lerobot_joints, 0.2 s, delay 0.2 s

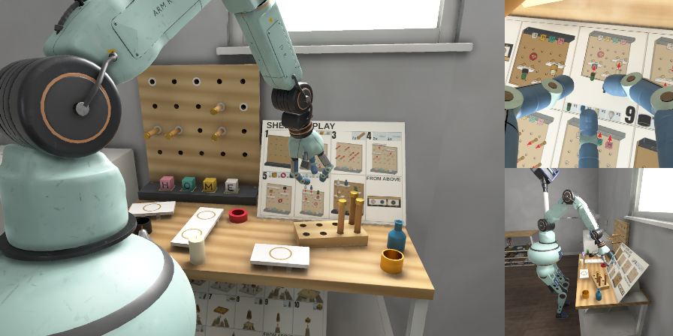R joints 31 44 98 8 8 -98, 522 -331 146, 35 -24 -91, 51 86 -3, 32, tips 0 -24 146, 21 12 147, -21 12 147. Torso joints 301. Base. Camera -424 -311 502, 93 15 -33, 15 -99 -2
{"j1.pos": 30.8, "j2.pos": 44.0, "j3.pos": 98.3, "j4.pos": 8.2, "j5.pos": 7.7, "j6.pos": -97.5, "grip.pos": 22, "thumb_x.pos": 0.0, "thumb_y.pos": -23.8, "thumb_z.pos": 146.4, "index_x.pos": 20.7, "index_y.pos": 11.9, "index_z.pos": 146.7, "middle_x.pos": -21.0, "middle_y.pos": 11.9, "middle_z.pos": 146.7, "t1.pos": 301.1, "forward.pos": 0.0, "left.pos": 0.0, "turn_left.pos": 0.0}

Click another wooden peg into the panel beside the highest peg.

{"j1.pos": 41.0, "j2.pos": 47.1, "j3.pos": 85.0, "j4.pos": 7.6, "j5.pos": 37.8, "j6.pos": -106.4, "grip.pos": 23, "thumb_x.pos": 0.0, "thumb_y.pos": -24.5, "thumb_z.pos": 145.5, "index_x.pos": 20.2, "index_y.pos": 11.5, "index_z.pos": 146.0, "middle_x.pos": -21.3, "middle_y.pos": 12.3, "middle_z.pos": 146.0, "t1.pos": 301.1, "forward.pos": 0.0, "left.pos": 0.0, "turn_left.pos": 0.0}
